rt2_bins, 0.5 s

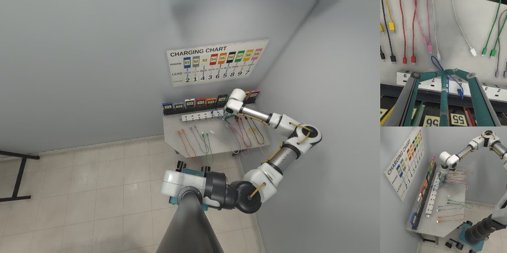R 531 -168 96, 0 0 -100, -1 100 0, 0, tips 0 -3 200, 6 5 201, -5 4 201. Base. Camera 37 3 1085, 35 8 -93, 20 -98 0

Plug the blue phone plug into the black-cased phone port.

0 120 116 133 128 128 128 238 128 128 128 128 128 128 128 128 128 128 128 128
